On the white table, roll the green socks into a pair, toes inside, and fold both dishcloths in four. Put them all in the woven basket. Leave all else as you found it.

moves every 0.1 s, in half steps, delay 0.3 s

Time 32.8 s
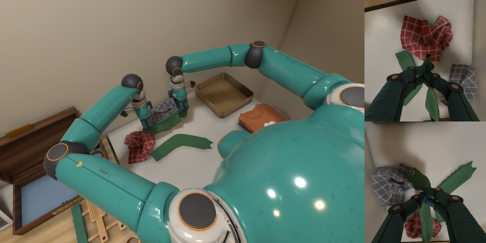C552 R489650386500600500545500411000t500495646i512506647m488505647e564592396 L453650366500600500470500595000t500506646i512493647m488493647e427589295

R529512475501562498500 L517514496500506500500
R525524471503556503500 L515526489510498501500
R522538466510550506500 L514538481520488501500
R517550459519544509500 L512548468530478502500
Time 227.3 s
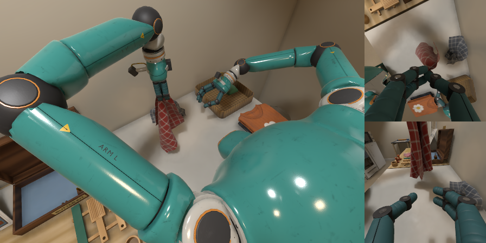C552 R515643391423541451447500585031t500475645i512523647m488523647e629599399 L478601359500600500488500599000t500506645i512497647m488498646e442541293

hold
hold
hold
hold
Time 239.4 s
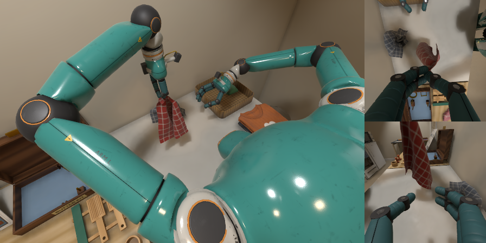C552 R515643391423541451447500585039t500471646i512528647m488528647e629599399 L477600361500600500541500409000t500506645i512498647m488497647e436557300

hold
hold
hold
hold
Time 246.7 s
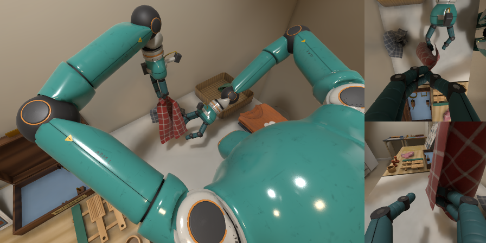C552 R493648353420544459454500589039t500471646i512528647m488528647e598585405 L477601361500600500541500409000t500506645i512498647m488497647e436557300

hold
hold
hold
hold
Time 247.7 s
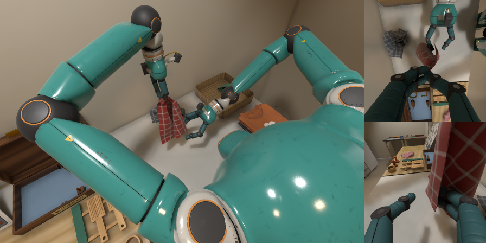C552 R493648353420544459454500589033t500474645i512525647m488525647e598585405 L477601361500600500541500409000t500506645i512498647m488497647e436557300

Rt500505500i500495500m500494500
Rt500505500i500495500m500494500
Rt500505500i500495500m500494500
Rt500505500i500495500m500494500
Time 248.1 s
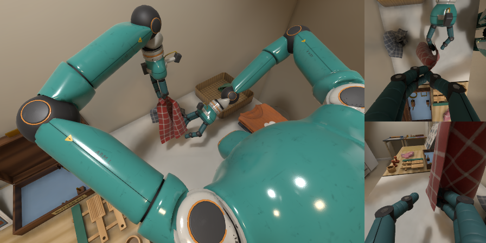C552 R493648353420544459454500589021t500480645i512520647m488518647e598585405 L477601361500600500541500409000t500506645i512498647m488497647e436557300

Rt500505500i500495500m500494500
Rt500505500i500495500m500494500
Rt500505500i500495500m500494500
Rt500505500i500495500m500495500
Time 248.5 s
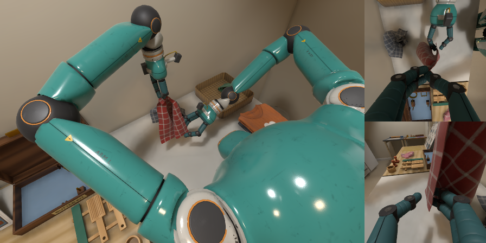C552 R493648353420544459454500589010t500486645i512514647m488512647e598585405 L477601361500600500541500409000t500506645i512498647m488497647e436557300

Rt500505500i500495500m500494499 Lm500511495
R510488500505498491500t500505500i500494500m500494499 L491500485502498497500
R524470501513496477500t500505500i500494500 L482502465503496492500
R532458502517496468500t500502499i500493499 L474504449505496491500
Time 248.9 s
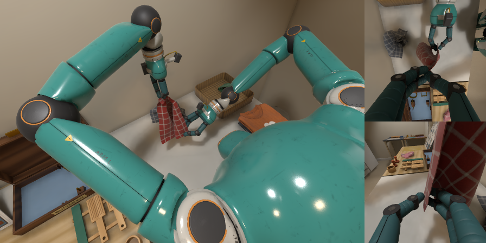C552 R493648353420544459454500589000t500491646i512509647m488506647e598585405 L477601361500600500541500409000t500506645i512498647m488497647e436557300

R534456502518498464500t500505498i500495498 L473510443505496491500
R536452506521496460500t500511495i500491496m500490496 L475514445503494490500t500488494
R535444507523496457500t500516493i500489494m500487494 L477522442504494488500
R533434506526496454500t500517492i500488494m500486494e489382417 L479536436507492488500
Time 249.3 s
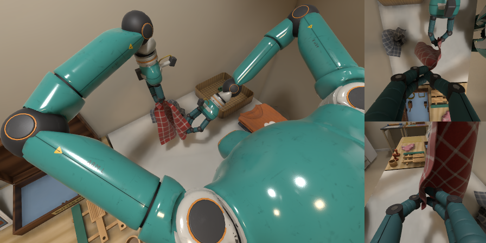C552 R499642354430561462452500588000t500491647i512506648m488505648e592555397 L472601353505600503544501410000t500506645i512498647m488497647e429559288

R529428502527496453500e492412425 L483546431507492488500
R518430499529494449500m500487494e480444444 L492552435505492487500
R511436496528494451500e468468460 L500552444505492487500e495512415
R505446494525496459500e460478466 L504550452506494489500
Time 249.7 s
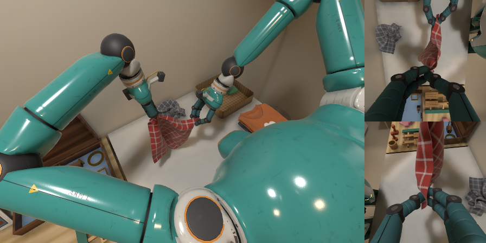C552 R507629355454585474450500587000t500493646i512505648m488503648e590530381 L468608340513599508549501413000t500506645i512498647m488497647e424563268

R499456494518498474500e467484471 L506534467505496494500
R501482496508500486500 L504518482
R503500500501500496500
R499498502
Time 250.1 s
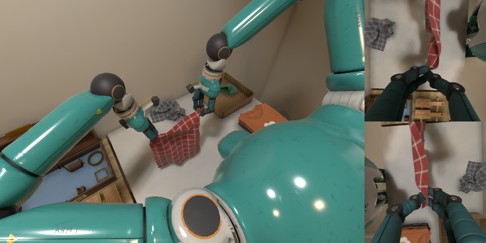C552 R510616354485598491447499585000t500493646i512505648m488503648e583524373 L468619328521597514553501415000t500506645i512498647m488497647e423565252

hold
hold
hold
R500500500
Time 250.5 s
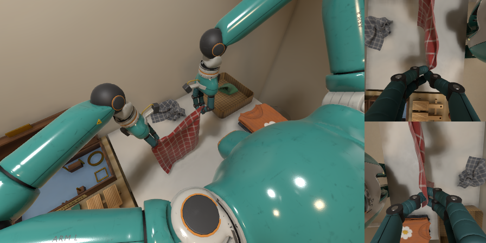C552 R511615354488599493447500585000t500493646i512505648m488503648e582524373 L468620327521597514553500415000t500506645i512498647m488497647e423566252

hold
hold
hold
hold
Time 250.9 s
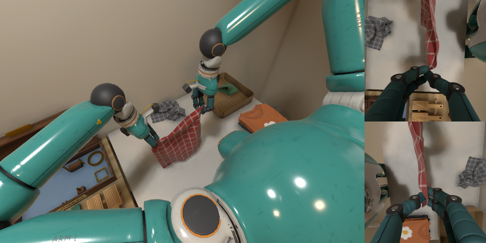C552 R511615354488599493447500585000t500493646i512505648m488503648e582524373 L468620327521597513553500415000t500506645i512498647m488497647e423566252

hold
hold
hold
hold
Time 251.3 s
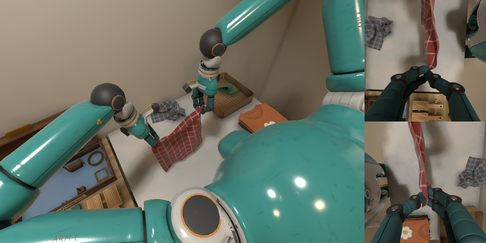C552 R511615354488599493447500585000t500493646i512505648m488503648e582524373 L468620327521597513553500415000t500506645i512498647m488497647e423566252

hold
hold
hold
hold
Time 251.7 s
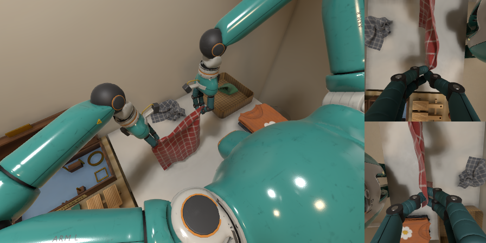C552 R511615354488599493447500585000t500493646i512505648m488503648e582524373 L468620327521597513553500415000t500506645i512498647m488497647e423566252

hold
hold
hold
hold
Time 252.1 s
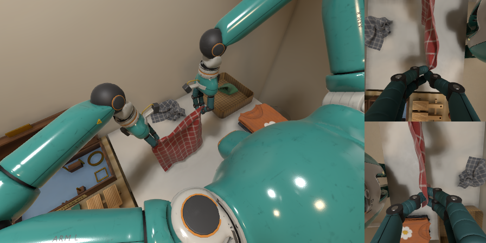C552 R511615354488599493447500585000t500493646i512505648m488503648e582524373 L468620327521597513553500415000t500506645i512498647m488497647e423566252

hold
hold
hold
hold
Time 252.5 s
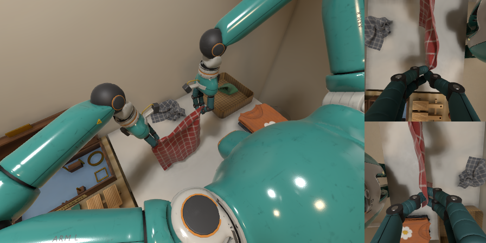C552 R511615354488599493447500585000t500493646i512505648m488503648e582524373 L468620327521597513553500415000t500506645i512498647m488497647e423566252

hold
hold
hold
hold
